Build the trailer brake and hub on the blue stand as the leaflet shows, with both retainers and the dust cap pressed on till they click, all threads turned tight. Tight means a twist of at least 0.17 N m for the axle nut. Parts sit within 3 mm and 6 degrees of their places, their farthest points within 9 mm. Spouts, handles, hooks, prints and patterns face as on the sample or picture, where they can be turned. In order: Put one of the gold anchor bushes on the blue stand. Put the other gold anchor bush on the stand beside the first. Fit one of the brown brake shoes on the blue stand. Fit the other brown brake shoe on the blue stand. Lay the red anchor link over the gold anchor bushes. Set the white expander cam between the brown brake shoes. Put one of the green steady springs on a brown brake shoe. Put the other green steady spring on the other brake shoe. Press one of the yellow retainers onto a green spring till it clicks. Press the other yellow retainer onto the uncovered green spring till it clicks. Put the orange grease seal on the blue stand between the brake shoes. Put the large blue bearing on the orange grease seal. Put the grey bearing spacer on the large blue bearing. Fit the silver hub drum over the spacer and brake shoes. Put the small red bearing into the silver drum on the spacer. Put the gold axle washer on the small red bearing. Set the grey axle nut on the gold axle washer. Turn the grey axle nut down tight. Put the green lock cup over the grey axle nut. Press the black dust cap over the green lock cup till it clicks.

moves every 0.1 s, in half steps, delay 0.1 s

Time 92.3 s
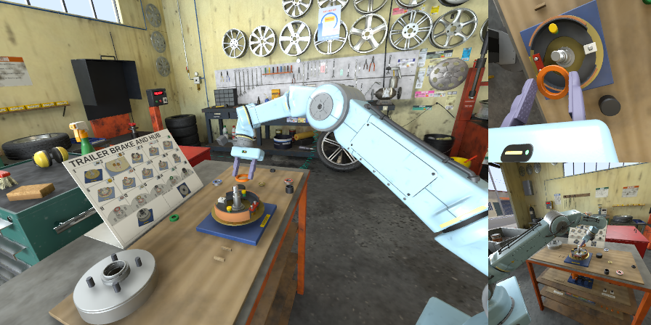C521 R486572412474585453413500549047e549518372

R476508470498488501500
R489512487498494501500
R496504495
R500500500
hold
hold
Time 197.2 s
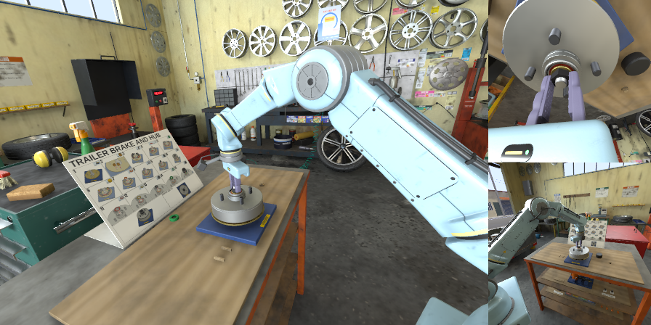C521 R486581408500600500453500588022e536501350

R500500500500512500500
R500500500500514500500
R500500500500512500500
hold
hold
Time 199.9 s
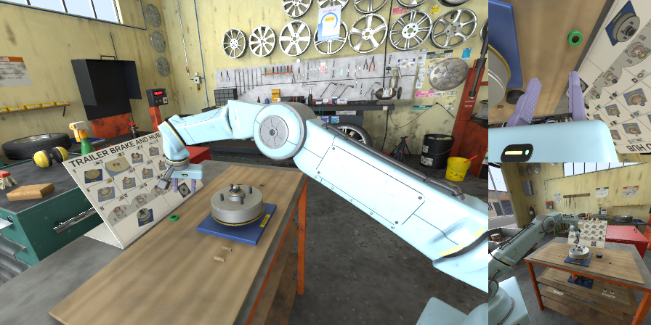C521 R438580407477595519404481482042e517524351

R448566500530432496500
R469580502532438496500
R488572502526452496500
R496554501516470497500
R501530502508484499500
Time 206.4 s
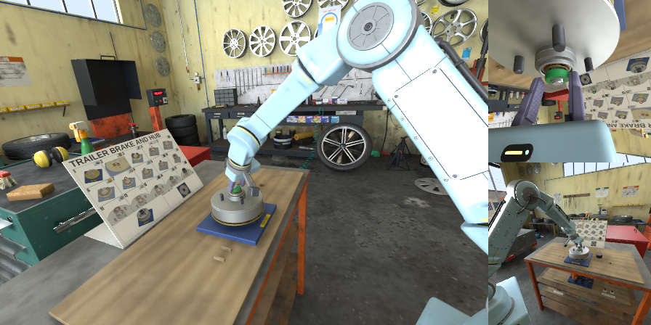C521 R484579403470589534426500433037e552487344

R497480499
R499468504499500498527e518494503
R502476533497492497500e523510530
R501494567496482495500e517534560
R500510584496474493500
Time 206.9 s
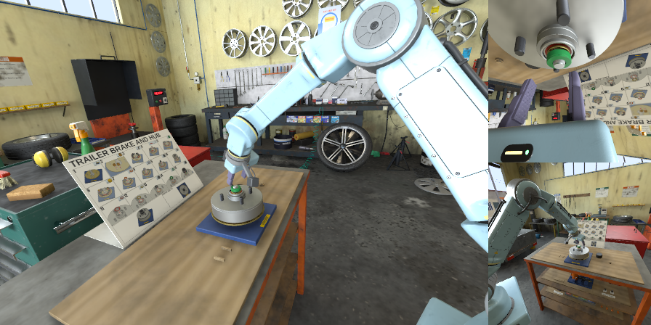C521 R484574408470590531429501430057e555488346

R501516586495470491500
R501520586495470491500
R500522582496470493500
R500528578496468495500
R503540573496468495500
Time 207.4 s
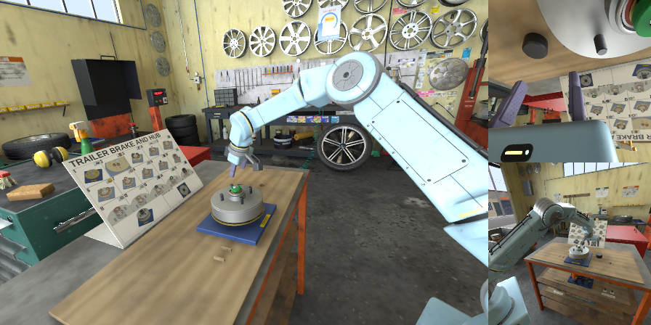C521 R484579431470594518451502413064e557505367

R500558559496470495500
R499570540497474497500
R501562521497480499500
R500546506499486498500
R500522500500494500500
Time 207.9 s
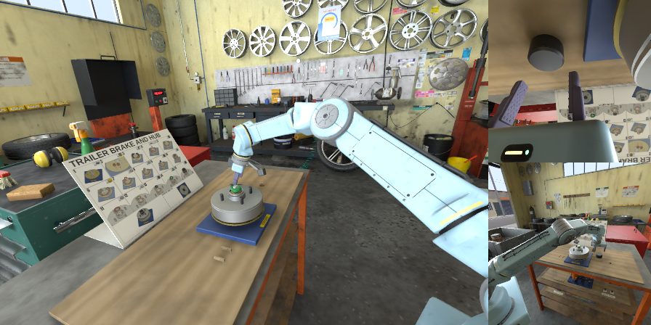C521 R484595442470595508474500404064e553527379

hold
hold
hold
R501512504
R504526505
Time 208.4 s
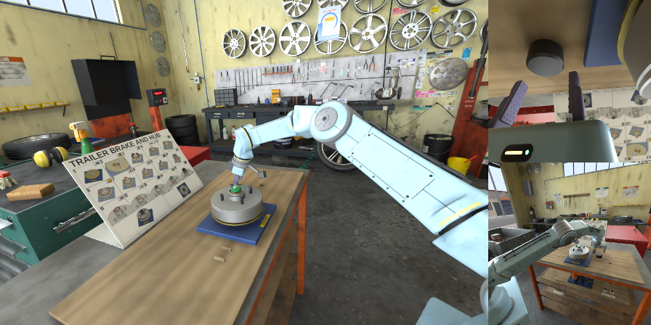C521 R484597442470595507475500403064e553529380

R506532504
R503530501
R501524502
R501520502
hold
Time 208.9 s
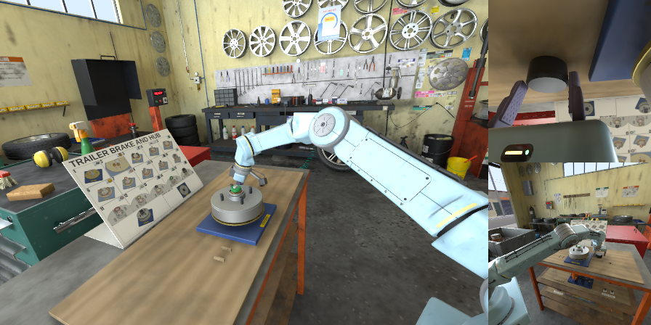C521 R485604443470595507475499403064e553533382

hold
hold
R500500500500500500477
hold
hold
hold
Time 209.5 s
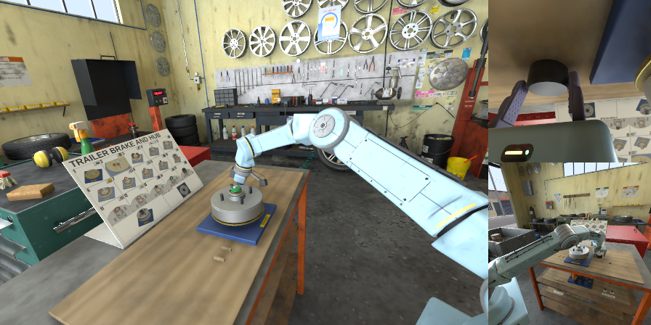C521 R485605443470595507475499403058e553533382

hold
hold
hold
hold
R500484500
R499466498
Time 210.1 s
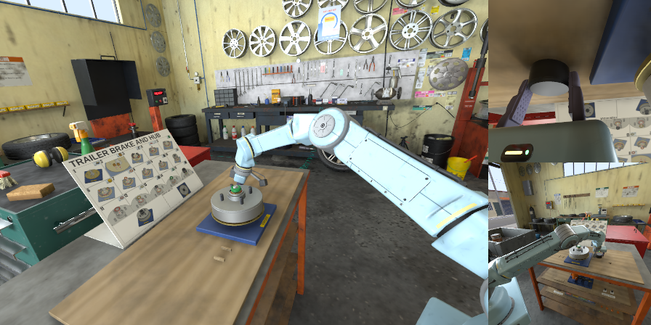C521 R485605443470595507475499403053e553533382

R499440496
R501422489500502500500
R500414468500506500500
R501416445500506500500
R500430422500506500500e528412457
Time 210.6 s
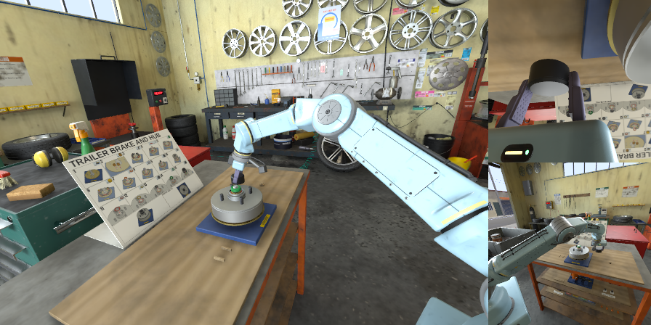C521 R485589440470595508473500404053e555523377

R500448410498506501500
R497454402498506501500
R499456399499508498500
R499462401499506498500
R499470408500504500500
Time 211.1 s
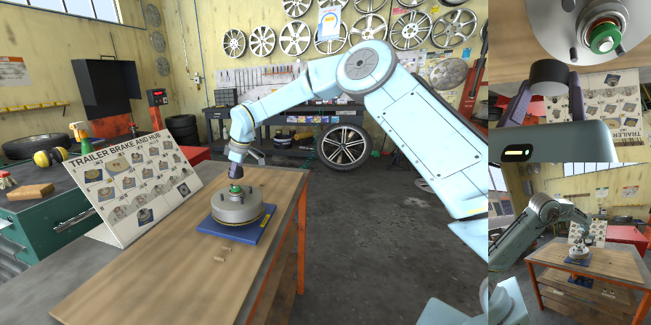C521 R485573416471595510467500406053e561499363

R498492431498504501500
R498510454
R500512481
R500504494
hold
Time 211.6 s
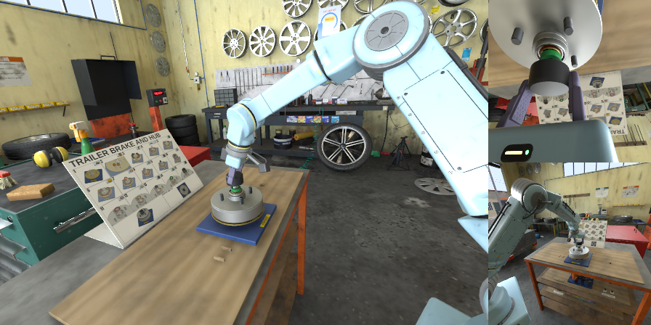C521 R485571399471595510464499407053e563490353

hold
hold
hold
R501504502
R501510502
R501512502
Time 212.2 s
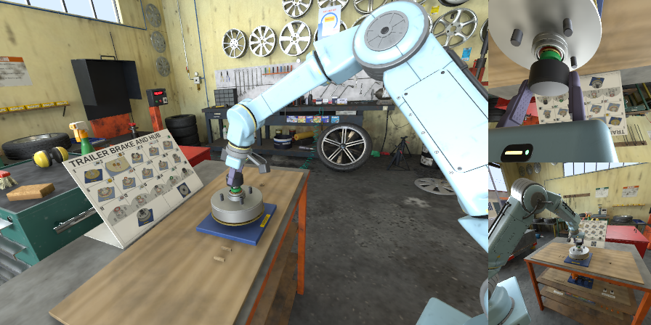C521 R485572399471595510464499407053e562490353

R500510500
R500510500
R500512500
R500518500
R502522499
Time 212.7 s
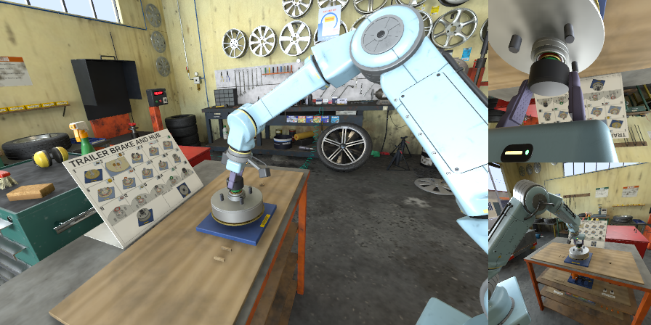C521 R485575399471595510464499407053e562491354

R500522500
R500518500
R500510500
hold
hold
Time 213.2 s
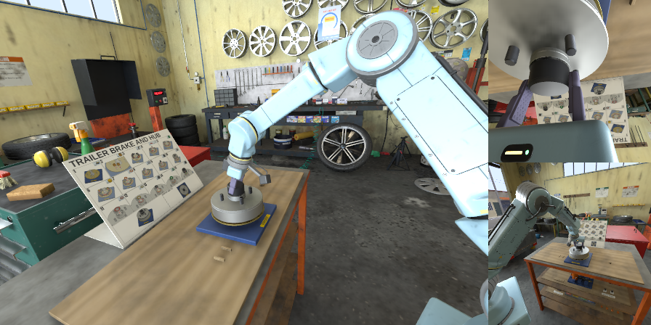C521 R485579399471595510464499407053e561493356

R500504500
R500508500
R500510500
R500514500
R500518500
R500520500
R500520500497500499500
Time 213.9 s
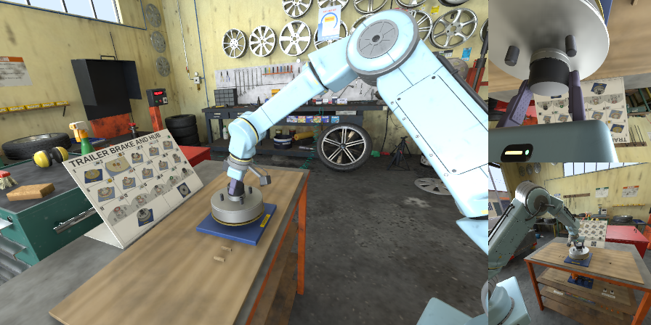C521 R485580399471595511464500407053e561492355

hold
hold
R500510500
R500504500496500499510
R499502498497500499506
R500500500
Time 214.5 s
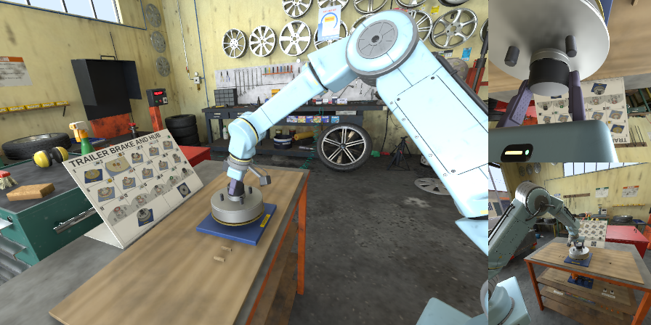C521 R485580399471595511464500407055e561493355

hold
R500496500
R499484498
R499466498500500500513
R501446497
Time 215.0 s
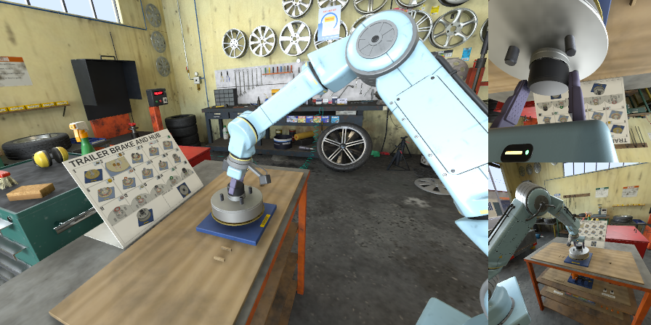C521 R485579399471595511464500407059e561492355

R503430497
R509420489
R517418482
R524426477e532468464
R525436475
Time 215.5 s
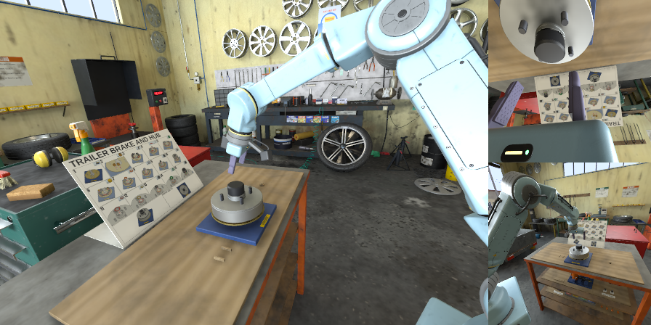C521 R487559397471595511464500407072e565485347

R520450479
R512466486
R506484494
hold
hold
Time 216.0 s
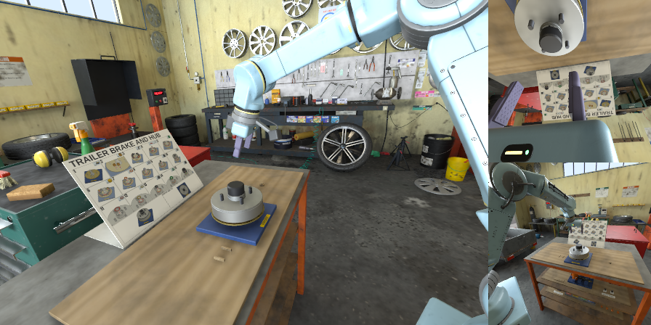C521 R492548392471595511464500407072e571479340

hold
hold
hold
hold
hold
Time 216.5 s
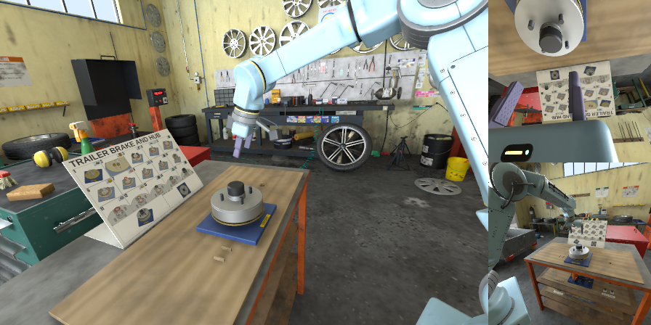C521 R492548392471595511464500407072e571479340

hold
hold
hold
hold
hold
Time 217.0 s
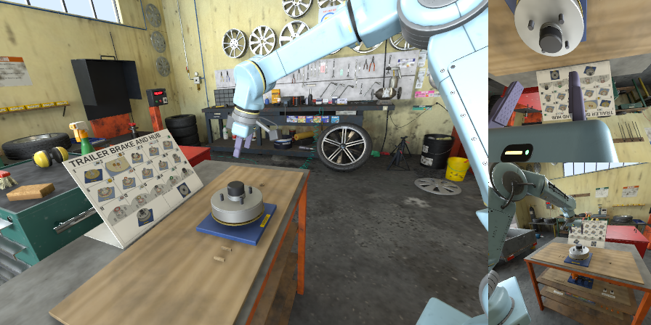C521 R492548392471595511464500407072e571479340

done
